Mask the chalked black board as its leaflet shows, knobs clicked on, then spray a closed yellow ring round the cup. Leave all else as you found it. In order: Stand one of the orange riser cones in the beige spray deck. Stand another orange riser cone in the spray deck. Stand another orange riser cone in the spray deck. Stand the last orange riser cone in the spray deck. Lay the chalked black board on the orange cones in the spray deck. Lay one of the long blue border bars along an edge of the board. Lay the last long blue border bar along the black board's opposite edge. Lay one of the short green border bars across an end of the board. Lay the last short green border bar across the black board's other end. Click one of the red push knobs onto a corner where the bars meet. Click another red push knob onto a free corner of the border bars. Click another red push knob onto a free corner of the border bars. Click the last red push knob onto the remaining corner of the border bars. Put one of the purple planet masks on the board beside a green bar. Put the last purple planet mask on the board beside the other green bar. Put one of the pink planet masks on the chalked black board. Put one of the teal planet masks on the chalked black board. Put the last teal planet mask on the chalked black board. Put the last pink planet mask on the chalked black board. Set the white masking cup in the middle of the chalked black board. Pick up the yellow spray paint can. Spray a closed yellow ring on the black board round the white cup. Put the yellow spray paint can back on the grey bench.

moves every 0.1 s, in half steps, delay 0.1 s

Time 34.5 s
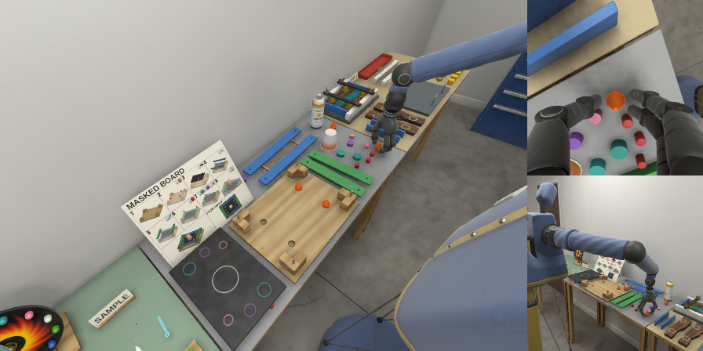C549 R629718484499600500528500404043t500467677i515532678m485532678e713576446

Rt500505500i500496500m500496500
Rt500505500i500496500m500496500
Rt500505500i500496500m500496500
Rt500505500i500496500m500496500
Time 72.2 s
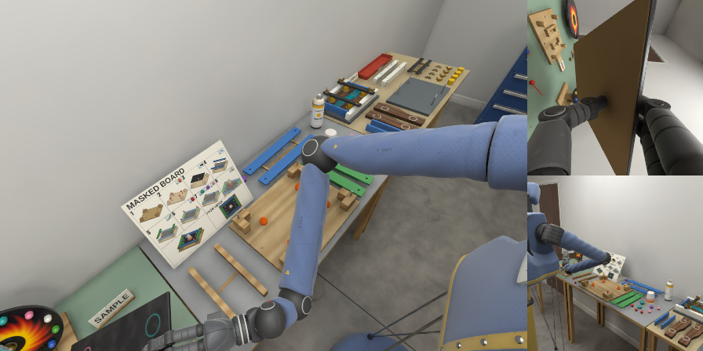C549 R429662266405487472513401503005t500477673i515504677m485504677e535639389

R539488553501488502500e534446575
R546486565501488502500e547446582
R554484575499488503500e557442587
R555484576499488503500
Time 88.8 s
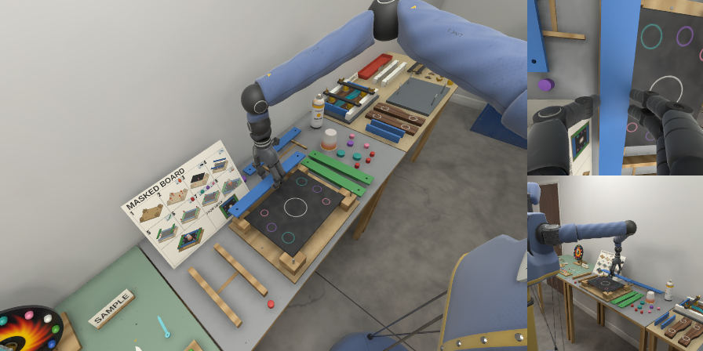C549 R493694413508599491573488433044t500466676i515532678m485532678e582562440

hold
hold
hold
R501500497502502499500
R500508500
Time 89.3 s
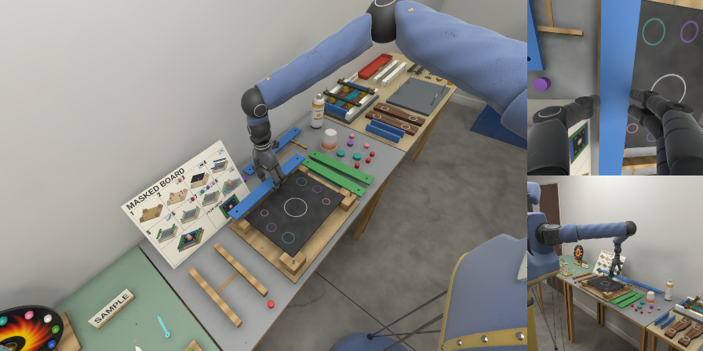C549 R492696413508599491573488433044t500466676i515532678m485532678e580563440

R500512500
R502514499
R501516497
R501520497
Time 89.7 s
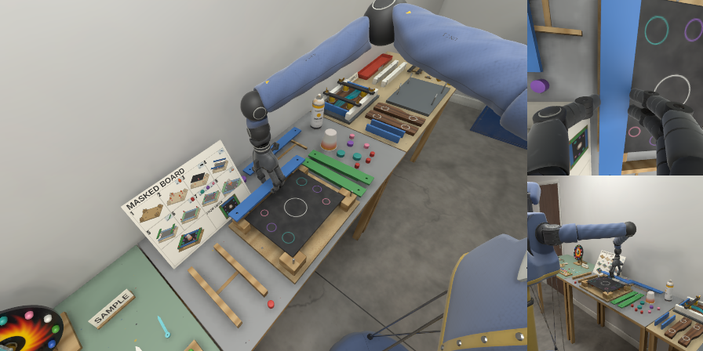C549 R492699413509599492572488432044t500466676i515532678m485532678e579565440

R501520497502500499500
R501518497
R501510497
hold
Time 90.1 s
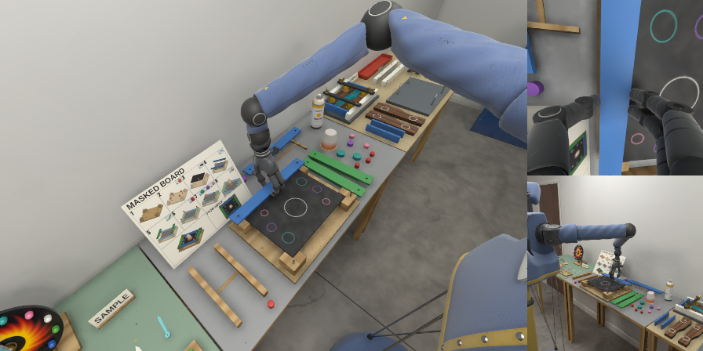C549 R492704413509599492572488432044t500466676i515532678m485532678e578568439

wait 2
Rt500513497i500490498m500490498
R501496497t500501500i500499500m500499500
Rt500499500i500501500m500501500
Rt500498500i500503500m500503500
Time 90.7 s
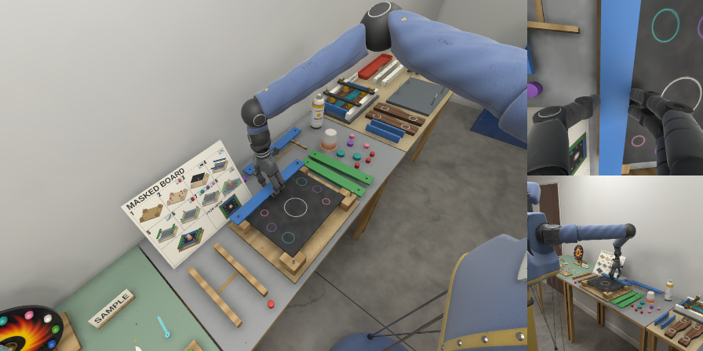C549 R492705413509599492572488432045t500465676i515533678m485533678e578568439

Rt500497500i500504500m500504500
Rt500495500i500505500m500505500
Rt500496500
Rt500498500i500503500
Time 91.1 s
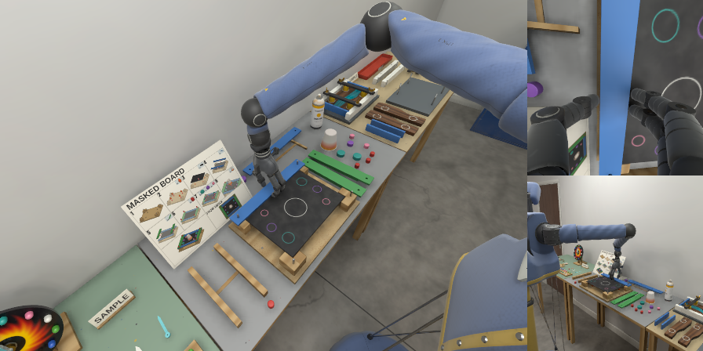C549 R492705413509599492572488432053t500461677i515537678m485537678e578568439

hold
Rm500501500
R501488497
R501470497
R501454506
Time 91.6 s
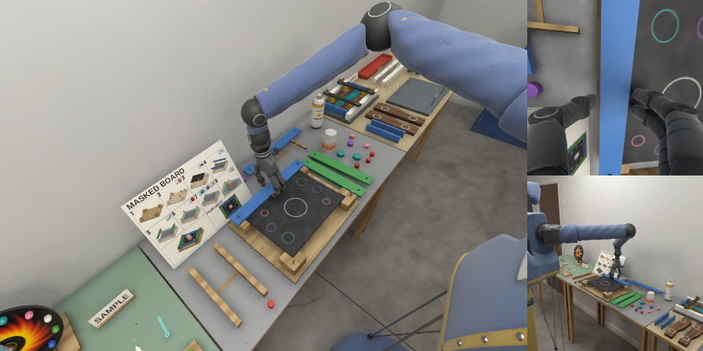C549 R492705413509599492572488432057t500459677i515539678m485539678e578568439

R505444523
R507450550501500502500e526474508
R509472581502498503500e528480508
R513490602503498505500
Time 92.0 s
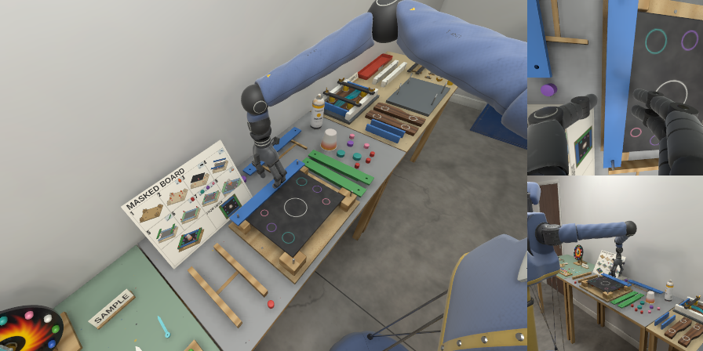C549 R493694419508599493573489432058t500459677i515539678m485539678e582562441

R514496608505498504500
R513496607506498506500
R512496605506498506500
R513496607506498506500e518506506
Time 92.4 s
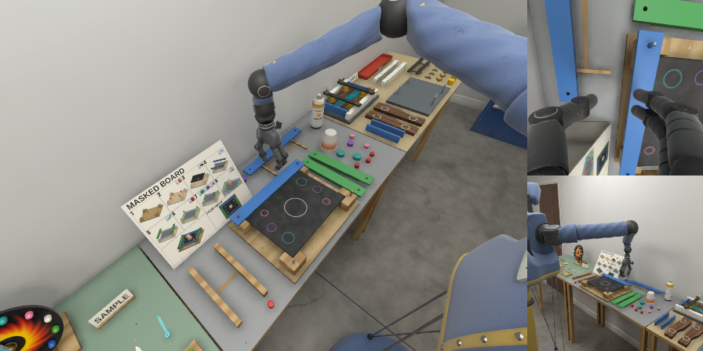C549 R496693443505600495574493433058t500459677i515539678m485539678e590561443

R515496606506498506500e512506504
R515504606506498506500e507512503
R514518604506498506500e498522501
R512530593e487528498
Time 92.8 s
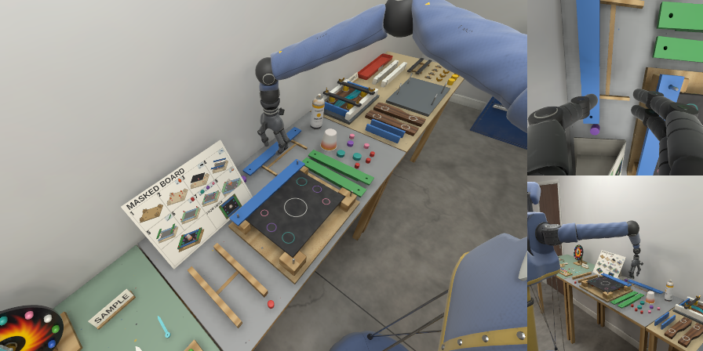C549 R498693464501600497575497434058t500459677i515539678m485539678e594562444

R507540577505500504500e479532496
R505542555e475538494
R505536535
R503522517
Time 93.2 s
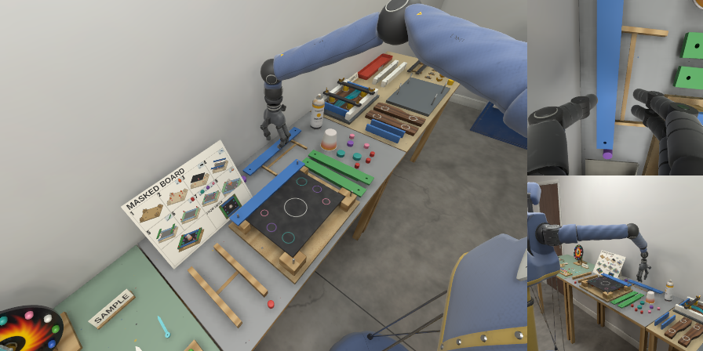C549 R500703485498600499576501434058t500459677i515539678m485539678e591567444

R502506503
hold
hold
R501496497
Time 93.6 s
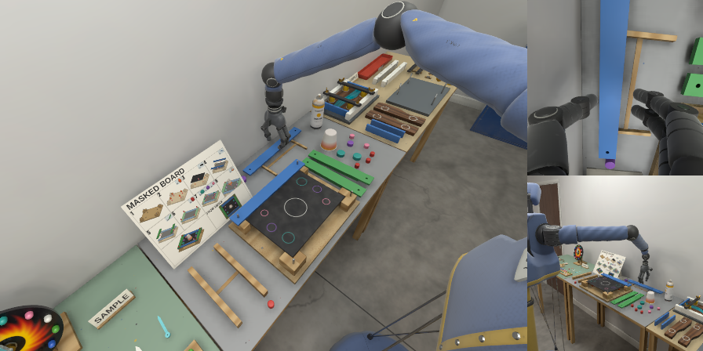C549 R501706488498600500576501435058t500459677i515539678m485539678e590570443

Rt500492500i500508500m500508500
Rt500490500i500510500m500510500
hold
hold
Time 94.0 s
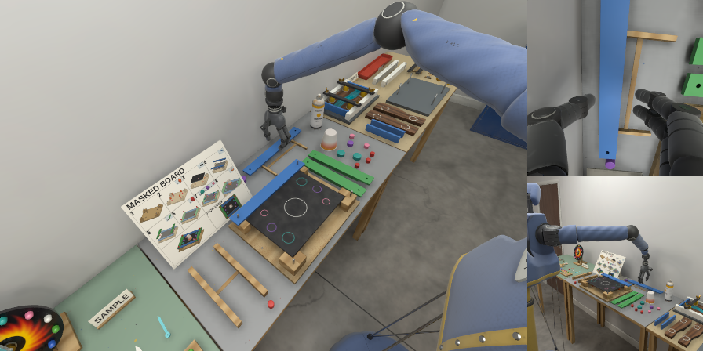C549 R501706488498600500576502434069t500453677i515545678m485545678e590570443

hold
hold
R501504497
R502520499
R502534499
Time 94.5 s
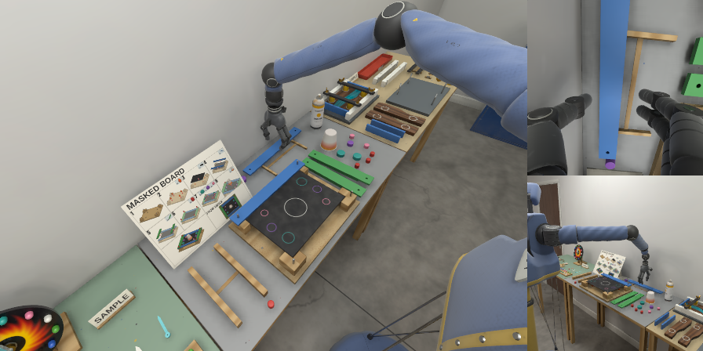C549 R501707488498600500576502434077t500449676i515549678m485549678e590570443

R501542497
R501542497
R501534497
R502520496
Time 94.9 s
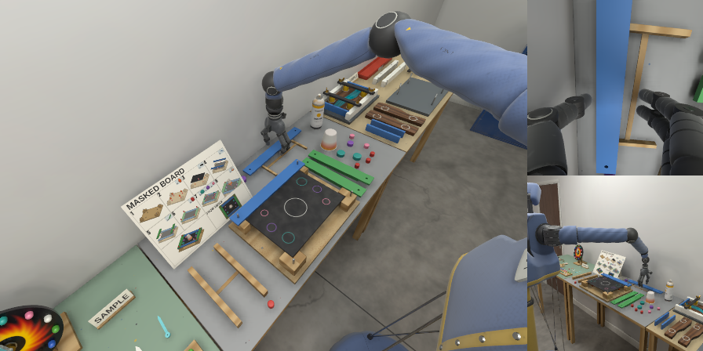C549 R500716488498600500576501434077t500449676i515549678m485549678e587576443

hold
R501496497
hold
hold
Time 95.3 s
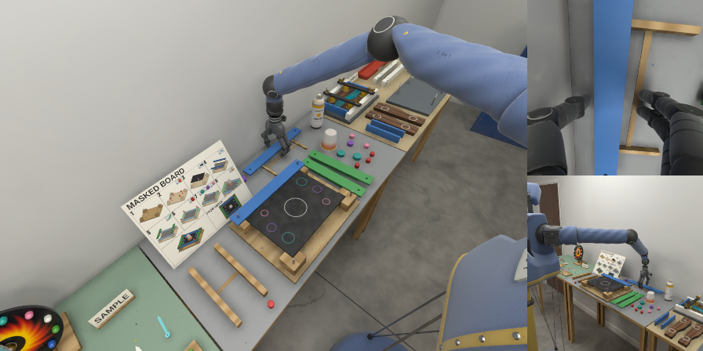C549 R501719488498600500575502434077t500449676i515549678m485549678e587578442

Rt500505500i500495500m500495500
hold
Rt500505500i500495500m500495500
Rt500505500i500495500m500495500
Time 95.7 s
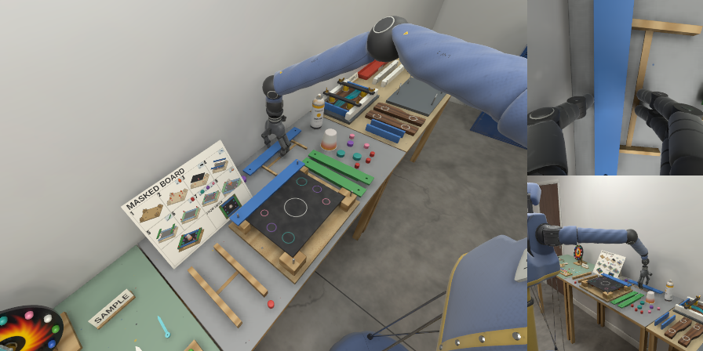C549 R501719488498600500576502434069t500453677i515545678m485545678e587578442

Rt500501500i500495500m500495500
Rt500499500i500495500m500495500
Ri500495500m500495500
Ri500495500m500495500
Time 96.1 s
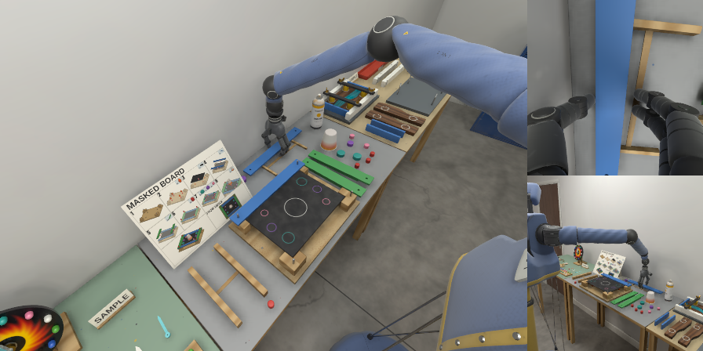C549 R501719488498600500576502434063t500455677i515541678m485541678e587578442

Ri500495500m500495500
Ri500494500m500495500
Ri500494500m500495500
Ri500494500m500495500
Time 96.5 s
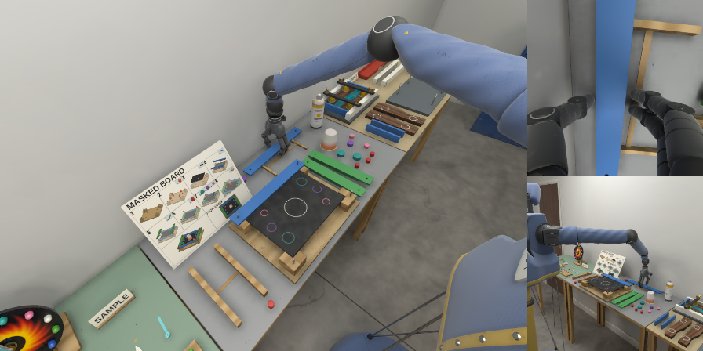C549 R501719488498600500575502434058t500454677i515534678m485534678e587578442

Ri500494500m500495500
Ri500494500m500495500
Ri500494500m500495500
Ri500494500m500495500
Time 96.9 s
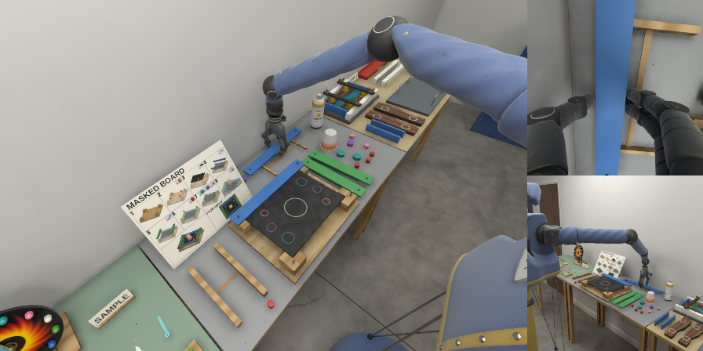C549 R501719488498600500575502434051t500454677i515527678m485528678e587578442

Ri500499500m500495500
Rm500495500
Rm500494500
Rt500505500i500495499m500497499
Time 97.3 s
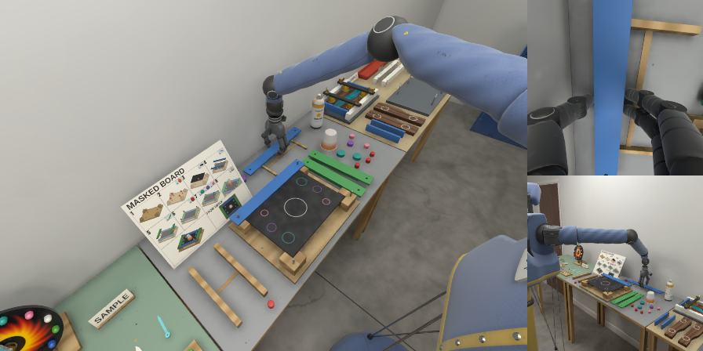C549 R501719488498600500576502434049t500453677i515525679m485524679e587578442

Rt500516497i500487496m500491496
Rt500525495i500481494m500485494
Rt500526494i500482493m500482493
Rt500526494i500480493m500481493
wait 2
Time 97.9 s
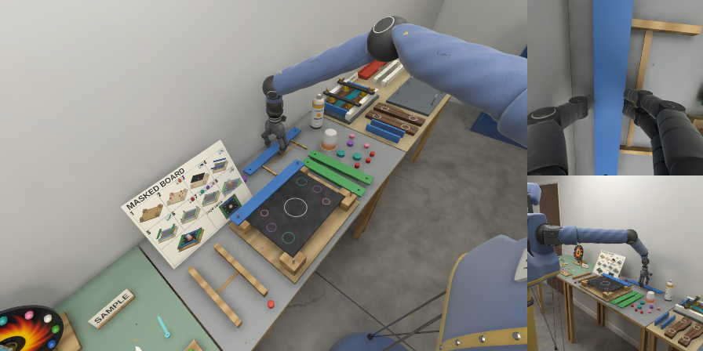C549 R501719488498600500576501434044t500456676i515522678m485522678e587578442

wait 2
R502484496
R503466493
R506444482
R513430464
R520424444
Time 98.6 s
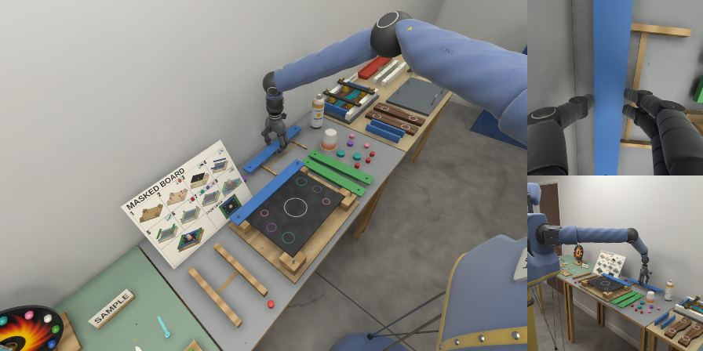C549 R501713487498600500576502434044t500456676i515522678m485522678e590574443

R524422432e543454509
R528428422e545458508
R530438414e546468507
R534456405e544480506
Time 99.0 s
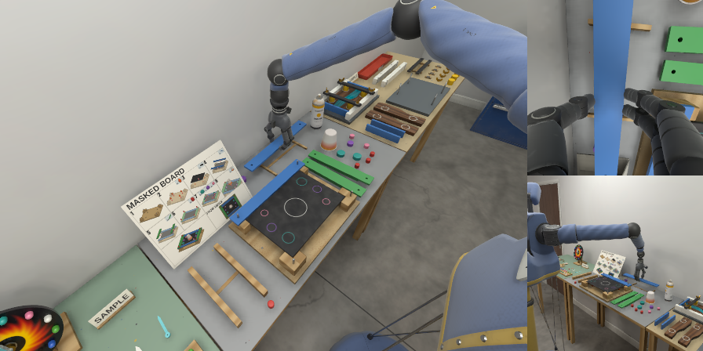C549 R505699476497600501576503434044t500456676i515522678m485522678e602563446

R533470400500500500500e545488505
R536484397e538498505
R537494396498502501500e535504504
R535494395499502503500e530504503
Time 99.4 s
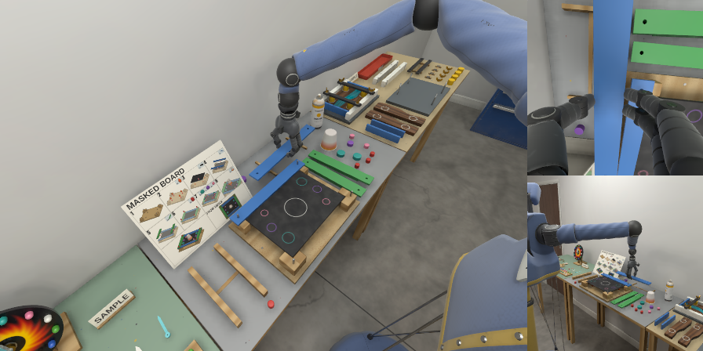C549 R514691453497600502575503434044t500456676i515522678m485522678e614559448

R538498393e527506502
R536496394501500502500
R536498394
R535498395500500500500
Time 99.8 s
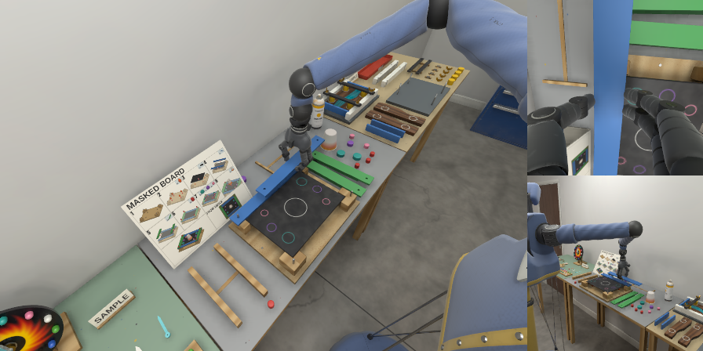C549 R521691430495600503575506434044t500456676i515522678m485522678e620559448

R535498395500502500500e504504502
R536496397499502503500e500502500
R535496395e493504500
R536496397500500500500e480508498
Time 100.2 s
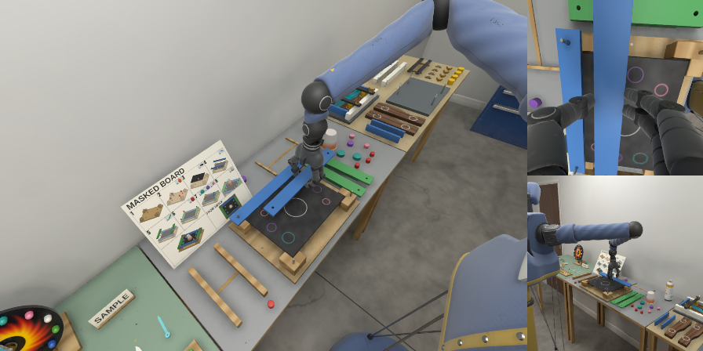C549 R529691408494600504574508433044t500456676i515522678m485522678e620560448

R537496396501500502500e478508499
R536496397e467504496
R535496395501500502500
R534502402
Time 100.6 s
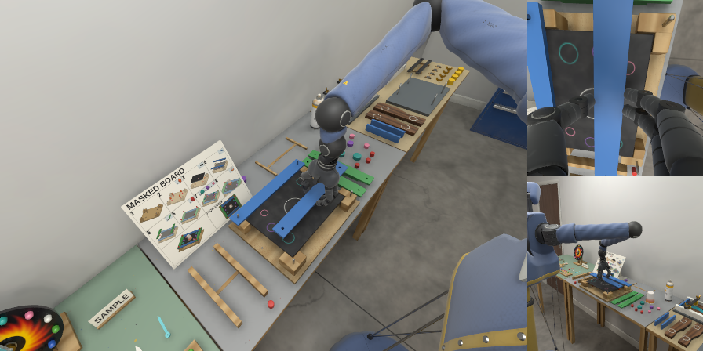C549 R537691386492600505573509433044t500456676i515522678m485522678e613560448

R530508414
R522516433500502500500
R514522454
R508518474e490516499
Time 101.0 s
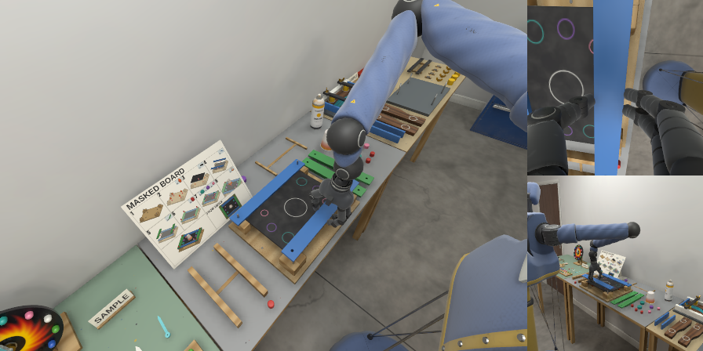C549 R543693368492599506573510432044t500456676i515522678m485522678e599564446

Re503506501
R502498496
hold
hold
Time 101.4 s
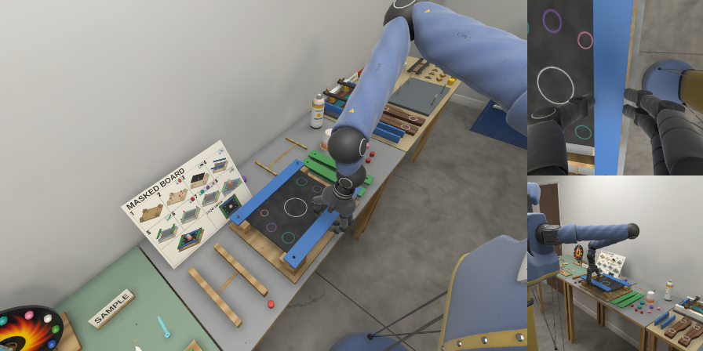C549 R544696365492599506573510432044t500456676i515522678m485522678e596566445

R501502497
R502510496502500499500
R502514496
R501516497
